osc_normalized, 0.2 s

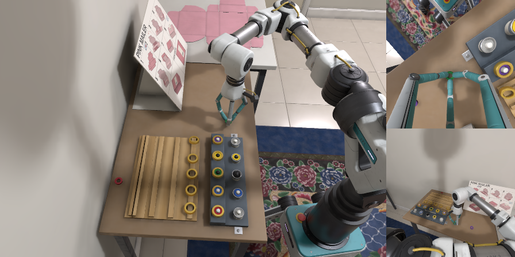R 402 -324 13, 0 0 -100, 97 26 0, 12, tips 0 -13 198, 10 7 198, -11 5 198. Camera 651 394 907, -10 -61 -79, -99 14 2

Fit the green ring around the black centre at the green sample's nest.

[0.001, 0.041, 0.123, 0.000, 0.000, 0.000, 1.00, 0.000, 0.014, -0.003, -0.020, -0.011, -0.006, 0.015, -0.009, -0.006]
